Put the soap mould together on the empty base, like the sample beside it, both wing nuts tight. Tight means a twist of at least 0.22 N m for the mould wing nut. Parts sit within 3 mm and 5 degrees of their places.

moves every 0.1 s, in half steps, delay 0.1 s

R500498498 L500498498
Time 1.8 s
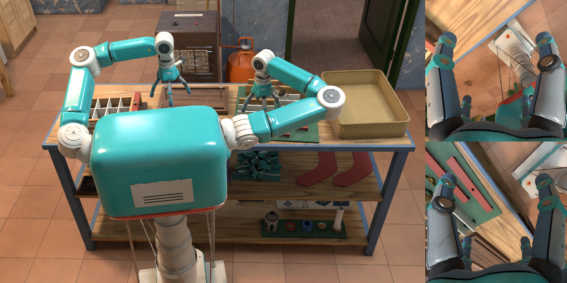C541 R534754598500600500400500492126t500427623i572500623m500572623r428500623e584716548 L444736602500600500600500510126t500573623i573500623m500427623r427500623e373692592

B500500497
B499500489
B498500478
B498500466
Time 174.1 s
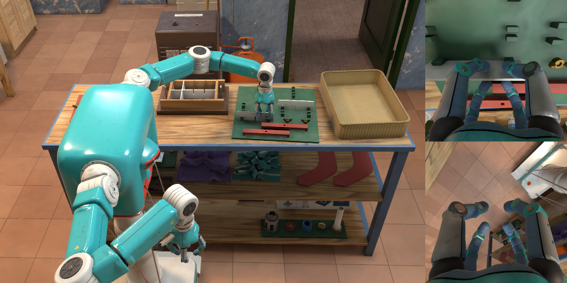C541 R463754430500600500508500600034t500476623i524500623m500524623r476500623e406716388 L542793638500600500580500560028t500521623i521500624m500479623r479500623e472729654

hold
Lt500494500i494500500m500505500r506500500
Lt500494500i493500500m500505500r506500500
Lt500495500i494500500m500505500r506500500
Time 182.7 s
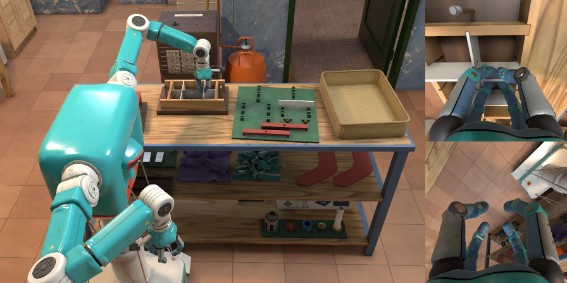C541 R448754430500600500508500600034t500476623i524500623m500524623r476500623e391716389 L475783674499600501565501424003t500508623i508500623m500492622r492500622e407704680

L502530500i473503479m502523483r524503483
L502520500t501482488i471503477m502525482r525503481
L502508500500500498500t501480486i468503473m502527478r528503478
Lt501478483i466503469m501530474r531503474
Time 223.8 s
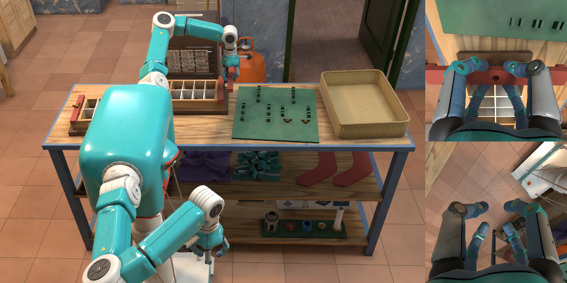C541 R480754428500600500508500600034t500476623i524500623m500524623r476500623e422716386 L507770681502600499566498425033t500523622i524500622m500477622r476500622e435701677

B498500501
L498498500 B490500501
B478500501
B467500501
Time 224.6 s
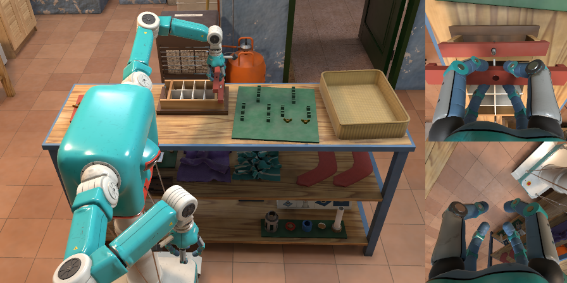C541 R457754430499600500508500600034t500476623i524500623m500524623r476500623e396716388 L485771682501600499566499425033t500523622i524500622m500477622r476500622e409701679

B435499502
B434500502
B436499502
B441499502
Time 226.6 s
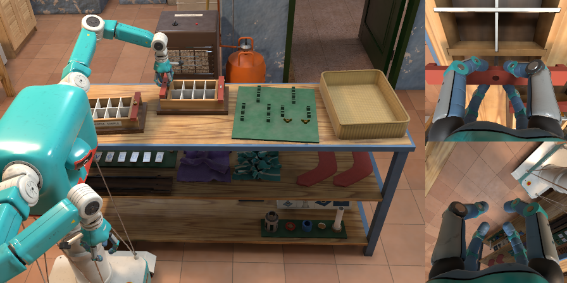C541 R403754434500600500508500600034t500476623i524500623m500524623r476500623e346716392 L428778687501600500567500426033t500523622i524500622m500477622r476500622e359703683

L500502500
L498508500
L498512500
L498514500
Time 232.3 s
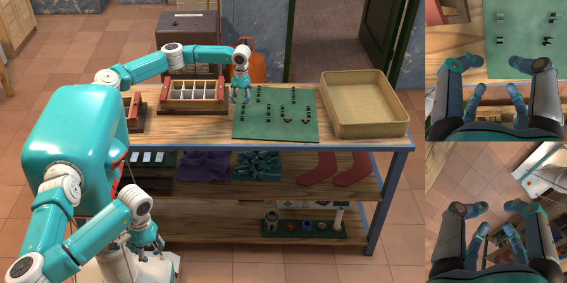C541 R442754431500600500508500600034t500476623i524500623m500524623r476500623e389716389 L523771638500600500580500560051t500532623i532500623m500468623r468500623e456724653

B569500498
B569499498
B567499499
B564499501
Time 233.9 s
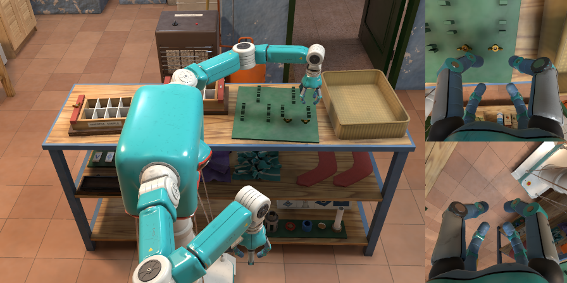C541 R508754426500600500508500600034t500476623i524500623m500524623r476500623e451716384 L590771632500600500580500560051t500532623i532500623m500468623r468500623e520724648

hold
hold
hold
hold
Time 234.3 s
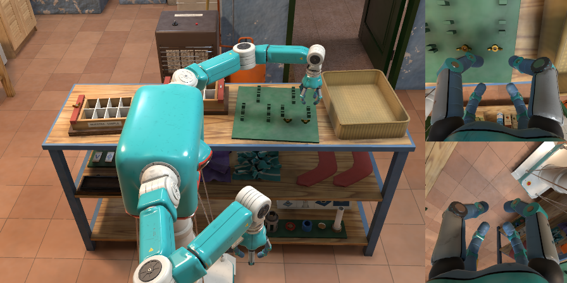C541 R508754426500600500508500600034t500476623i524500623m500524623r476500623e451716384 L590771632500600500580500560051t500532623i532500623m500468623r468500623e520724648

L498510501t500493500i493500500m500507500r507500500
L496522501t500489500i488500500m500512500r512500500
L496530501t500489500i488500500m500512500r512500500
L498532500t500497500i496500499m500504499r504500499
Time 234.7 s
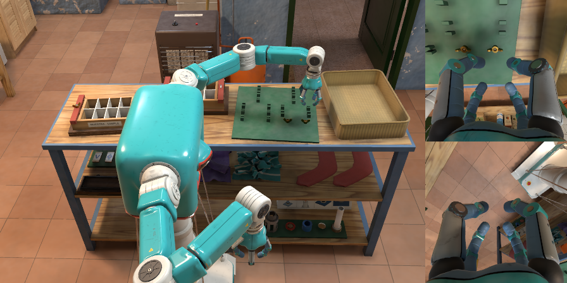C541 R508754426500600500508500600034t500476623i524500623m500524623r476500623e451716384 L590774632500600500580500560041t500527623i528500623m500473623r473500623e519725649

L498532500t500489496i484500493m500516493r516500493
L496532501t500497500i497500500m500503500r503500500
L496532501t500491496i487500494m500514494r513500494
L496534501500498498500t500501502i504500503m500497503r496500503
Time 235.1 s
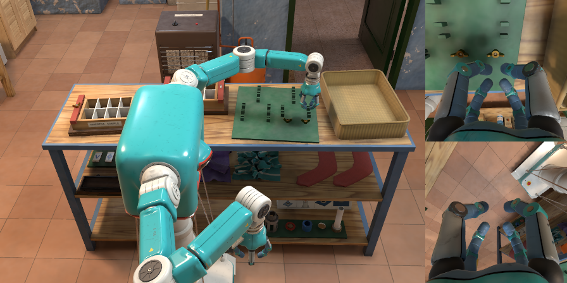C541 R508754426500600500508500600034t500476623i524500623m500524623r476500623e451716384 L590781632499600500580500560018t500517621i515500620m500485620r485500620e519729649

L498540501t500496499i494500498m500506498r505500498
L498546501t500490495i486500493m500514493r514500493
L498548501t500499500i500500501m500501500r500500501
L498546501t500506503i508500504m500491504r492500504
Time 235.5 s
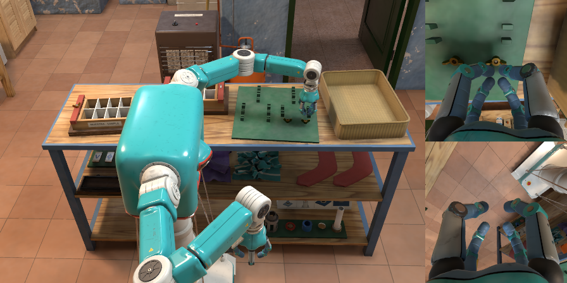C541 R508754426500600500508500600034t500476623i524500623m500524623r476500623e451716384 L589792632500600500580500561003t500510619i507500618m500493618r493500618e518734649

L498540500
L498530500
L498520501
L500512500
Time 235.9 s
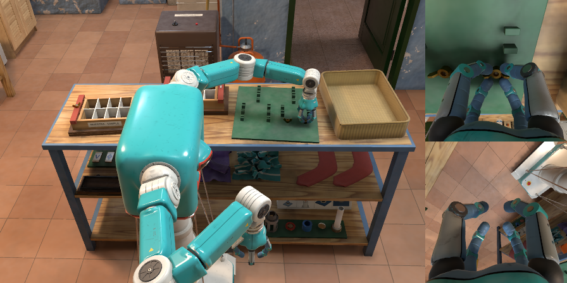C541 R508754426500600500508500600034t500476623i524500623m500524623r476500623e451716384 L589800633500600500580500561021t500517623i516500622m500483623r483500622e518737648

hold
hold
hold
Lt500496501i496500501m500504501r504500501
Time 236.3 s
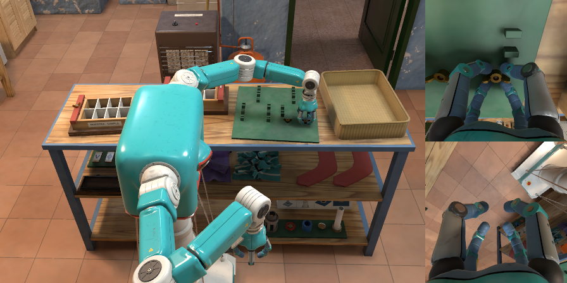C541 R508754426500600500508500600034t500476623i524500623m500524623r476500623e451716384 L589801633500600500580499561021t500517623i517500623m500483623r483500623e518738648

hold
L498502500t500495500i495500500m500505500r504500500
Lt500494500i494500500m500506500r506500500
Lt500498499i498500499m500502499r502500499
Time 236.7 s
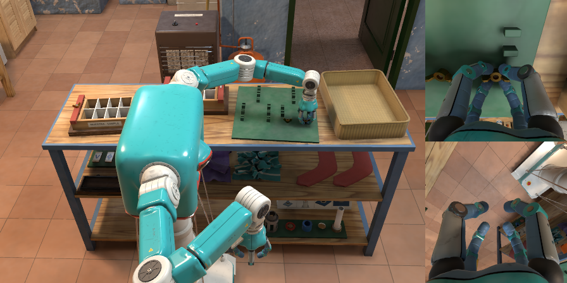C541 R508754426500600500508500600034t500476623i524500623m500524623r476500623e451716384 L589801632501600500580499561015t500514624i514500624m500485624r486500624e518738648

Lt500495497i492500496m500508496r508500496
Lt500491494i486500492m500514492r514500492
Lt500488493i483500490m500518490r517500490
L498496500
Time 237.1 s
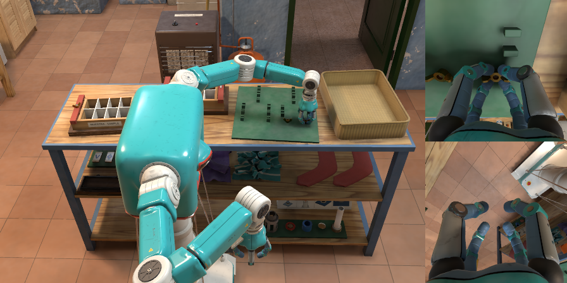C541 R508754426500600500508500600034t500476623i524500623m500524623r476500623e451716384 L589801632501600500580500561013t500512623i513500623m500486623r487500623e518738648

L498484501
L498466501m500516491
L498446500
L497424503500494500500
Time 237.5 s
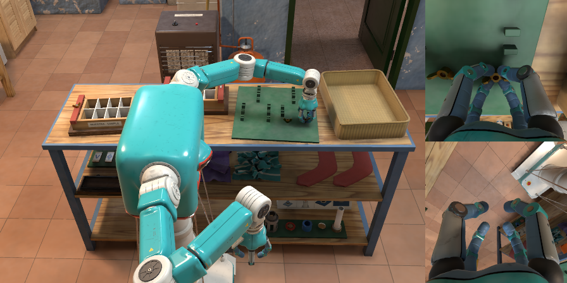C541 R508754426500600500508500600034t500476623i524500623m500524623r476500623e451716384 L589797632500600500580500560011t500512623i512500623m500487623r488500623e518735649

L493404511500488500500
L484402523500472500500
L473418537500454500500
L463446549500440500500
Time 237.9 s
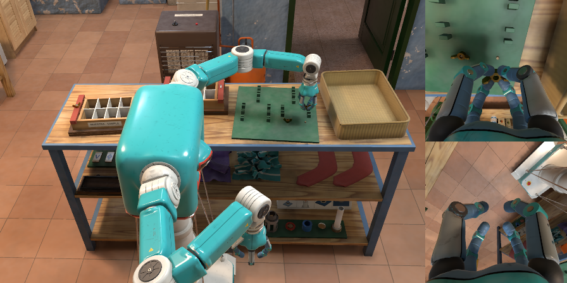C541 R508754426500600500508500600034t500476623i524500623m500524623r476500623e451716384 L588780635500600500573499569011t500512623i512500623m500487623r488500623e516728652

L460472554500434500500
L460490556500432502500
R500498500 L460496556500430502500
L460496554500430500500
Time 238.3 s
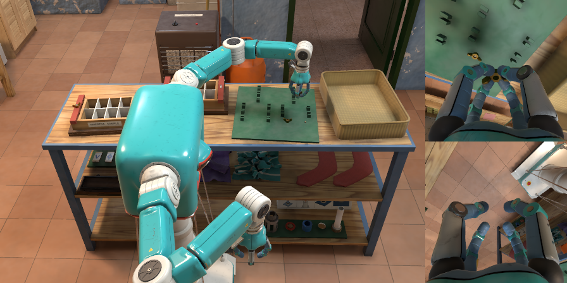C541 R508754426500600500508500600034t500476623i524500623m500524623r476500623e451716384 L580773646500600500533500595011t500512623i512500623m500487623r488500623e508724660

L460498554500430500500
L460498554500432500500
L460496554502432500500
L460496556502430500500
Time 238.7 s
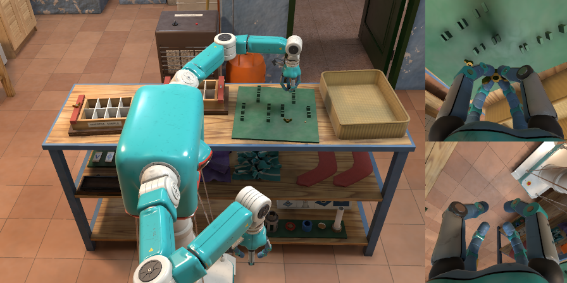C541 R508754426500600500508500600034t500476623i524500623m500524623r476500623e451716384 L571773658500600499481500598011t500512623i512500623m500487623r488500623e499722667

L460498556500430500500
L460498554500432500500
L462496553500432500500
L468496546500442500500
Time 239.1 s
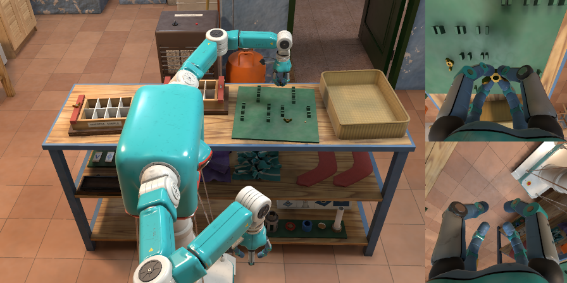C541 R508754426500600500508500600034t500476623i524500623m500524623r476500623e451716384 L563773671499600500434500575011t500512623i512500623m500487623r488500623e490719672

L475496533500458500500
L485498519502474500500
L492498506
L498498501
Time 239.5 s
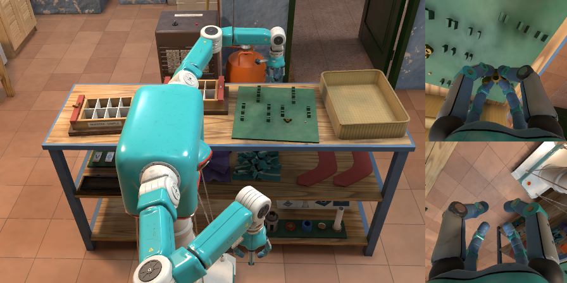C541 R508754426500600500508500600034t500476623i524500623m500524623r476500623e451716384 L558773678500600500413500549011t500512623i512500623m500487623r488500623e485717673

hold
hold
L500496498 B497500501
B488500501
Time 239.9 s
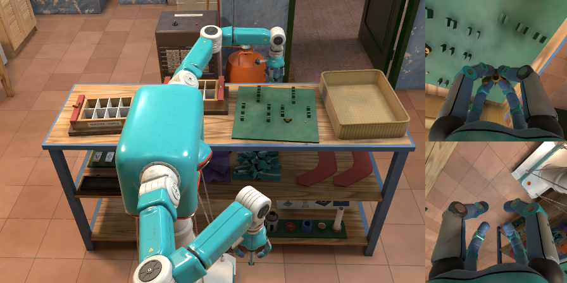C541 R508754426500600500508500600034t500476623i524500623m500524623r476500623e451716384 L557773678499600500413499549011t500512623i512500623m500487623r488500623e485716673

R494496501 B476500501
B464500502
B453499503
B445499503
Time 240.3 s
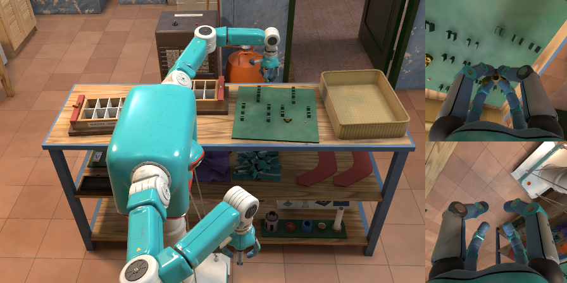C541 R498754427500600500509500600034t500476623i524500623m500524623r476500623e440716385 L549773678499600500413499549011t500512623i512500623m500487623r488500623e476716674

R498498500 B440499502
B438499502
B438499501
L500498500 B441499501
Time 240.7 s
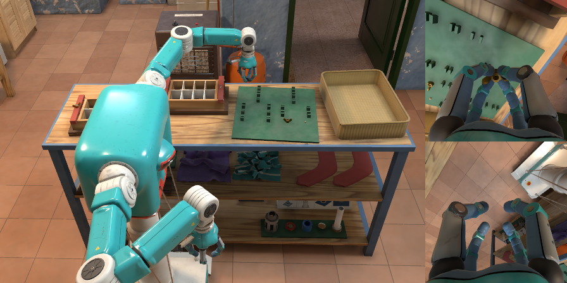C541 R470754429500600500508500600034t500476623i524500623m500524623r476500623e409716387 L519773681499600500413499549011t500512623i512500623m500487623r488500623e443716677

B448499500
B457499500
B468500499
B481500499
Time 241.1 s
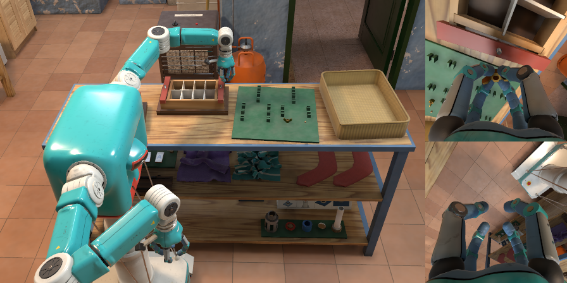C541 R449754431500600500508500600034t500476623i524500623m500524623r476500623e391716389 L497773683500600500413500549011t500512623i512500623m500487623r488500623e424717678

hold
hold
hold
hold
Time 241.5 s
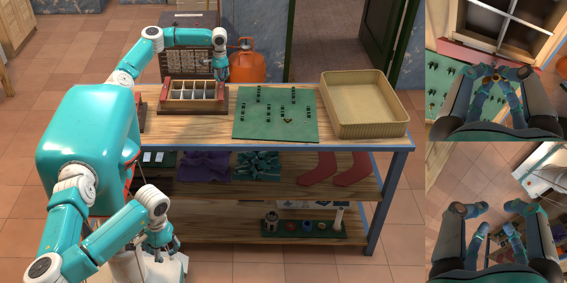C541 R446754431500600500508500600034t500476623i524500623m500524623r476500623e389716389 L495773683499600500413499549011t500512623i512500623m500487623r488500623e422717678

hold
hold
L502506499500494500500 B500500500
L503514497498488500500
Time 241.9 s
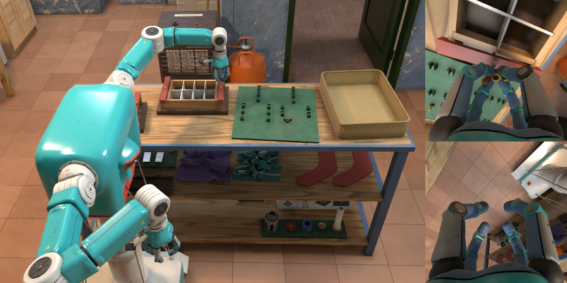C541 R446754431500600500508500600034t500476623i524500623m500524623r476500623e389716389 L495773683499600500413499549011t500512623i512500623m500487623r488500623e422717678

L501518496499488498500
L501516496499492498500
L500508498500496500500
L498502500500498500500
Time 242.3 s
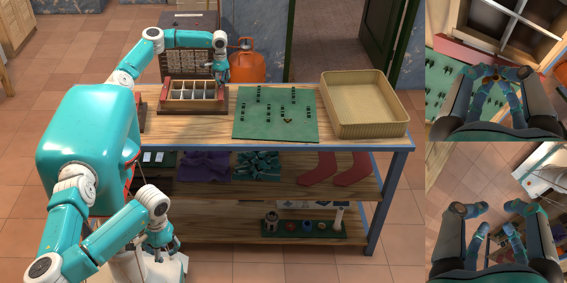C541 R446754431500600500508500600034t500476623i524500623m500524623r476500623e389716389 L495777682500600499409501541011t500512623i512500623m500487623r488500623e423718678

L498498500
hold
hold
L500502500
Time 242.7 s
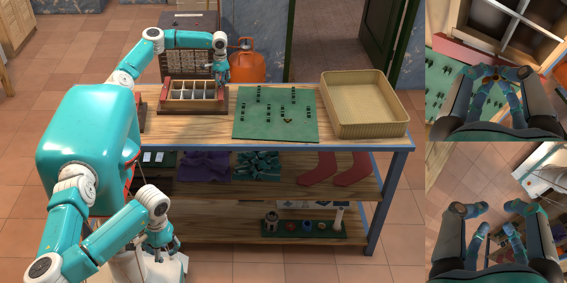C541 R446754431500600500508500600034t500476623i524500623m500524623r476500623e389716389 L495778682500600499409501541011t500512623i512500623m500487623r488500623e423718678

L498506501
L498508501
L498508500
L500512500
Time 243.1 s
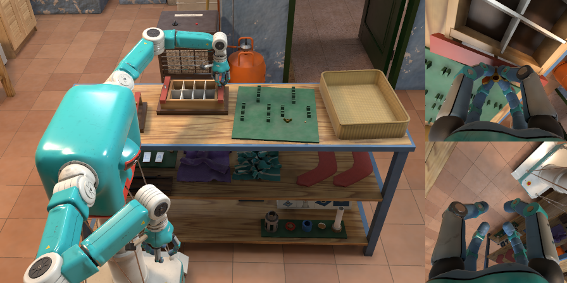C541 R446754431500600500508500600034t500476623i524500623m500524623r476500623e389716389 L495779682500600499409501541011t500512623i512500623m500487623r488500623e423719678

L500512500
L500506500
L500502500
hold
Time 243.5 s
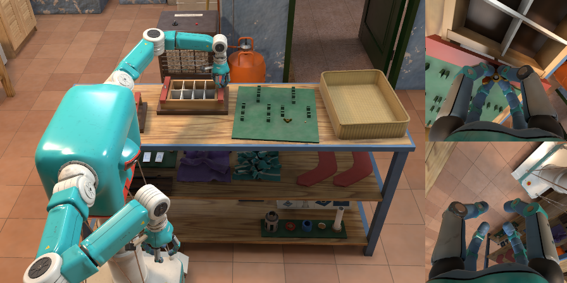C541 R446754431500600500508500600034t500476623i524500623m500524623r476500623e389716389 L495781682500600499409501541011t500512623i512500623m500488622r488500622e423719678

hold
L500502500500544500500
L500502500500590500500
L500502500500608500500
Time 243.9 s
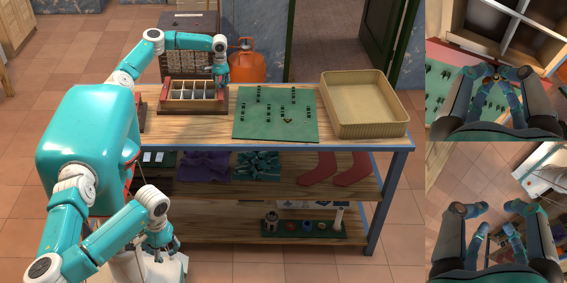C541 R446754431500600500508500600034t500476623i524500623m500524623r476500623e389716389 L495781682500600499420501560011t500512623i512500622m500488622r488500622e423720678

L502502500498608500500
L502502500498608500500
L502502500500610498500
L502502500500610498500
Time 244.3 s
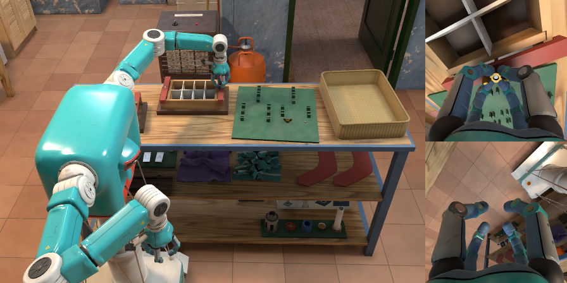C541 R446754431500600500508500600034t500476623i524500623m500524623r476500623e389716389 L495781682500600499477501597011t500512623i512500623m500488622r488500622e423720678

L502502499500610498500
L502502499500610500500
L500502498500610500500
L500502498498610500500
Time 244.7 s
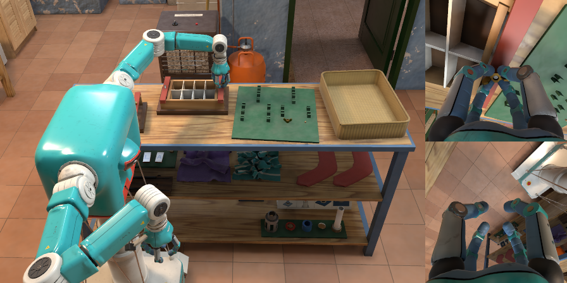C541 R446754431500600500508500600034t500476623i524500623m500524623r476500623e389716389 L495781682500600499563500578011t500512623i512500623m500488622r488500622e423721678

L500502498498610500500
L500502498499608498500
L500502498500608498500
L500502498500610500500
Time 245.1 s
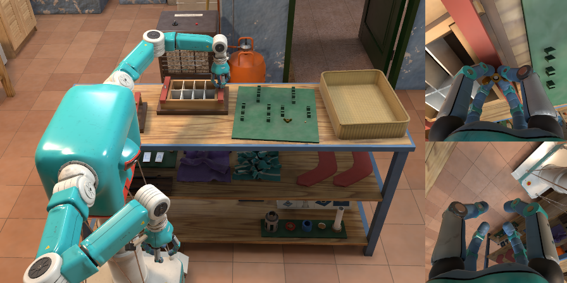C541 R446754431500600500508500600034t500476623i524500623m500524623r476500623e389716389 L495782682501600499600499509011t500512623i512500622m500488622r488500622e423721679

L500502498500610500500
L500502498500610500500
L500502498500610500500
L500502498498610500500
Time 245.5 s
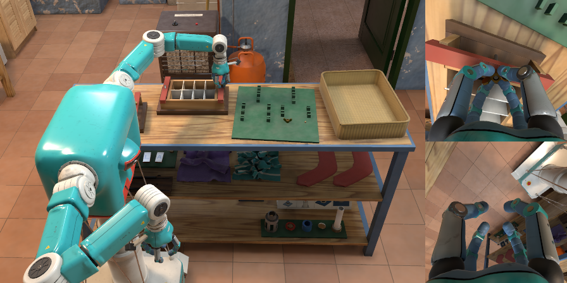C541 R446754431500600500508500600034t500476623i524500623m500524623r476500623e389716389 L495782682500600499575499434011t500512623i512500622m500488622r488500622e423722678

L498502500498610500500
L498502500500608500500
L500502500500610500500
L500502500500610500500
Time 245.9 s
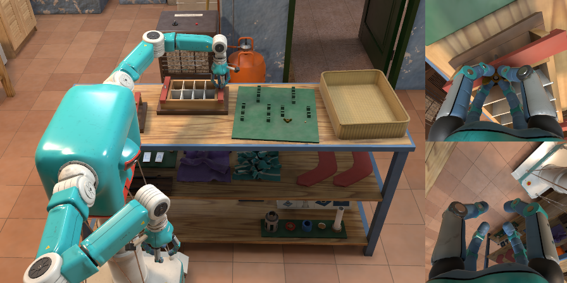C541 R446754431500600500508500600034t500476623i524500623m500524623r476500623e389716389 L495782682501600499505499400011t500512623i512500622m500488622r488500622e423722679

L498502500500608500500
L500502500500610500500e502496499
L500502500498602500500
L500500500498564500500
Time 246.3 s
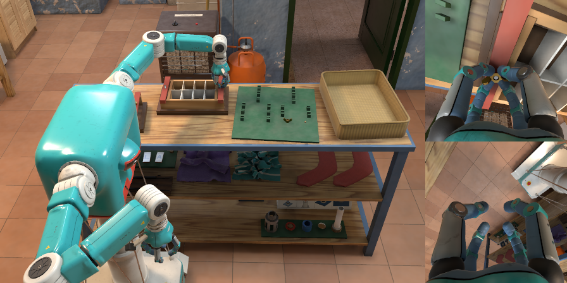C541 R446754431500600500508500600034t500476623i524500623m500524623r476500623e389716389 L495782682500600499439500421011t500512623i512500622m500488622r488500622e423722679

L500502500500524500500
hold
hold
Lt500495497i492500496m500508496r508500496
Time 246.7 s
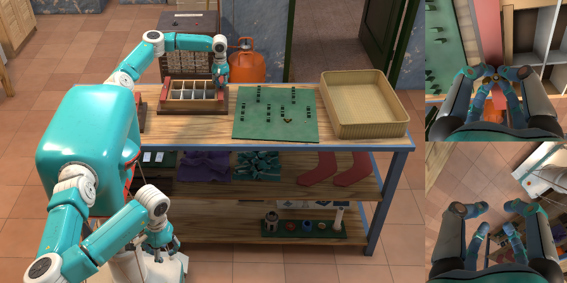C541 R446754431500600500508500600034t500476623i524500623m500524623r476500623e389716389 L495782682501600499419500441011t500512623i512500622m500488622r488500622e422722679

Lt500501500i499500500m500501500r501500500
Lt500501500i501500500m500499500r499500500
Lt500501500i501500500m500498500r499500500
L498486500500492500500
L500456500500476500500
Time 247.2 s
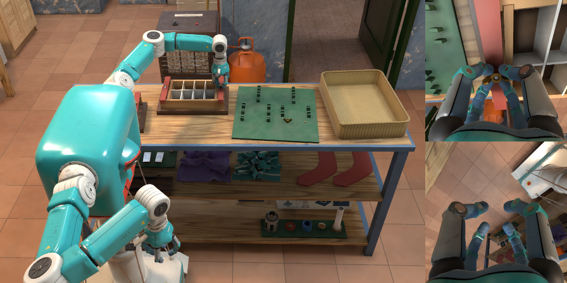C541 R446754431500600500508500600034t500476623i524500623m500524623r476500623e389716389 L495782682501600499420500441015t500514623i514500623m500486623r486500623e423722679

L500448500500448500500
L498470500500416500500i501500500
L498492501500398502500t500501500r499500500
L500498502500390502500m500499500
